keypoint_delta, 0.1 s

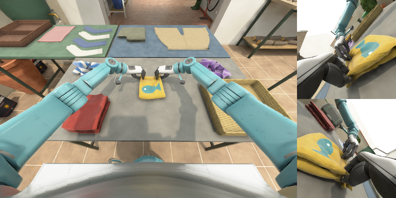R 67 491 508, -33 91 25, -91 -38 18, 2, tips 14 36 125, 22 52 126, 4 54 128. L -46 490 507, 33 91 25, -91 38 -19, 1, tips 14 -37 124, 21 -52 126, 5 -53 126. Base. Head 0 56. Camera 1330, 0 83 56, 100 0 0

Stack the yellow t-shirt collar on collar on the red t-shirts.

R499483496496498501504502499t503521492i498486494m501489494 L499484495504498501496502499t503480493i499514494m499507496 E501499
